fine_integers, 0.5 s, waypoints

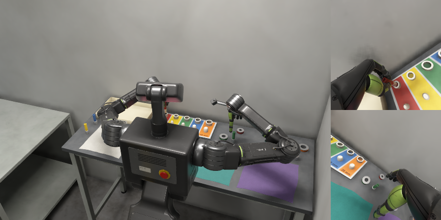R 438 -222 166, 0 0 -100, 100 0 0, 96, tips 15 -12 123, 21 106 124, 4 106 125, -13 107 122, -28 104 102. L 589 210 100, 0 0 -100, -100 1 0, 6, tips 15 -34 124, 24 -54 125, 5 -56 124, -10 -43 56, -22 -42 51. Base. Camera -885 -416 1172, 76 32 -57, 36 -93 -5
43839,-22180,16586,-22194,-22205,17,9600,1493,-1204,12306,2112,10564,12424,394,10632,12533,-1255,10667,12163,-2815,10435,10223,58949,21025,9955,22086,-22332,28,567,1464,-3438,12379,2394,-5426,12465,531,-5585,12431,-1008,-4328,5566,-2195,-4215,5095,0,0,0

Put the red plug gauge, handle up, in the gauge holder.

43848,-22194,16576,-22191,-22200,13,9600,1492,-1200,12307,2113,10562,12425,393,10631,12533,-1256,10666,12164,-2816,10434,10224,59113,21148,9610,22101,-22328,31,0,1507,-4936,11881,2206,-4850,12241,512,-4712,11960,-1000,-4288,5566,-2151,-4195,5111,-8,-7,-1
